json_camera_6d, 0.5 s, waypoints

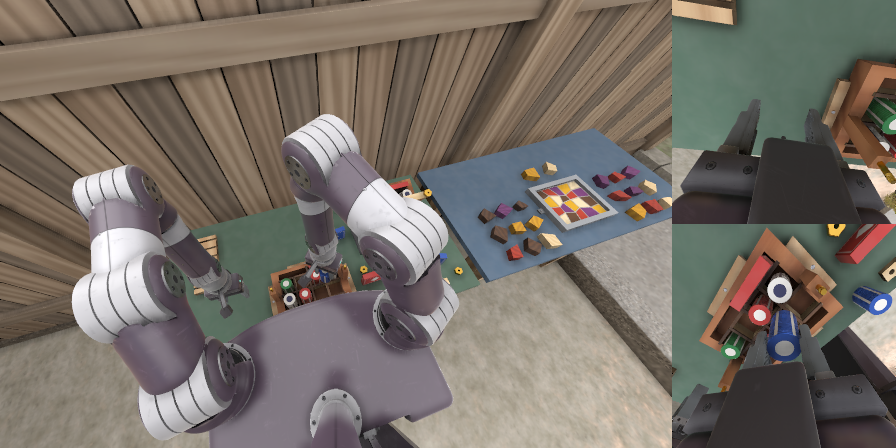R -34 150 776, 0 52 86, 93 31 -19, 38. L -326 234 799, 0 52 85, 97 -22 13, 57. Base. Camera 904, 0 -52 -85
{"right": {"position": [-0.034, 0.150, 0.776], "rotation": [0.362, -0.799, 0.480, 0.932, 0.309, -0.189], "gripper": 0.038}, "left": {"position": [-0.326, 0.234, 0.799], "rotation": [-0.261, -0.822, 0.506, 0.965, -0.224, 0.133], "gripper": 0.057}, "base": [0.000, 0.000, 0.000]}

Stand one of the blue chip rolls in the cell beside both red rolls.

{"right": {"position": [-0.054, 0.204, 0.803], "rotation": [0.453, -0.761, 0.464, 0.891, 0.390, -0.231], "gripper": 0.032}, "left": {"position": [-0.326, 0.234, 0.799], "rotation": [-0.260, -0.822, 0.506, 0.965, -0.224, 0.132], "gripper": 0.057}, "base": [0.000, 0.000, 0.000]}
